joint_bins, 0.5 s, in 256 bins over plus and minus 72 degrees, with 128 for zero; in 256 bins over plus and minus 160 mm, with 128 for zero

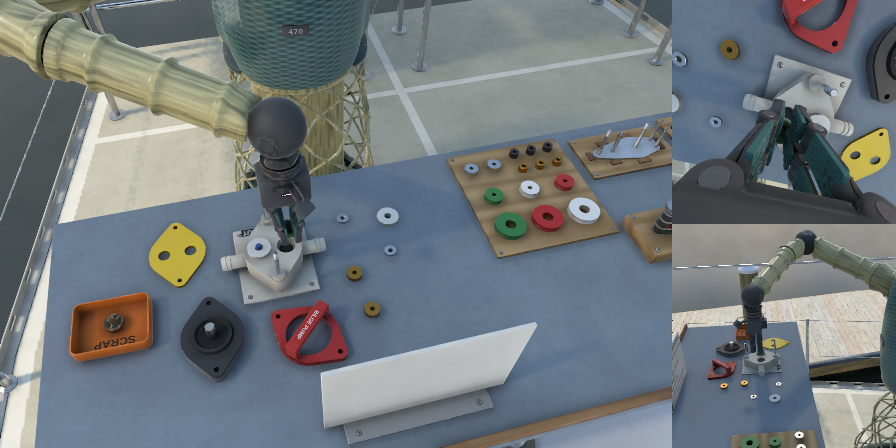R joints 111 32 69 106 105 76 -119, 701 -44 113, 0 0 -100, 14 -99 0, 11. Torso joints 597. Base. Camera 1305 -17 879, -62 6 -78, 10 100 0

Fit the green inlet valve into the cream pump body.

127 129 127 128 127 127 127 0 128 128 128 128
